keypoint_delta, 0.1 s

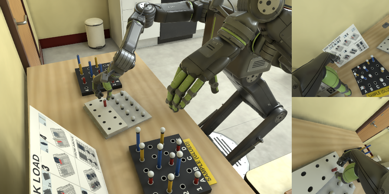R -177 601 778, 1 100 0, -89 1 46, 23, tips 15 28 124, 24 66 125, 6 66 125, -10 40 66, -22 40 59. L 110 318 419, 0 100 0, 93 0 38, 96, tips 15 12 123, 21 -106 124, 4 -106 125, -13 -107 122, -28 -104 102. Base. Camera 678, 0 61 79, 100 0 0

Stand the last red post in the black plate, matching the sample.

R500507499493499504509499496t500505500i500495500m501495500r500500500l500500500 L500500500500500500500500500 B500500500
